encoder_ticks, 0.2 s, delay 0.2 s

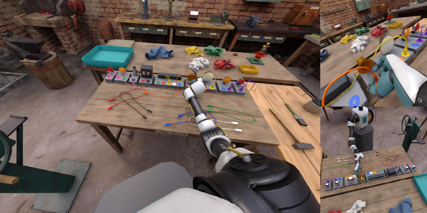R joints 28 29 71 -11 -46 108, 630 -544 863, 78 6 -62, 9 -100 1, 10, tips 19 29 106, 18 64 107, 7 45 71, -10 40 62, -22 39 56. Torso joints 297. Base. Camera 100 -36 1390, 57 -27 -78, -39 -92 3
2361,2375,2854,1920,1526,3276,10,19,29,106,18,64,107,7,45,71,-10,40,62,-22,39,56,297,0,0,2048

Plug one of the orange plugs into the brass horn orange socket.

2362,2374,2853,1919,1526,3276,3,17,35,106,18,60,107,7,44,74,-10,40,66,-21,39,60,297,0,0,2048
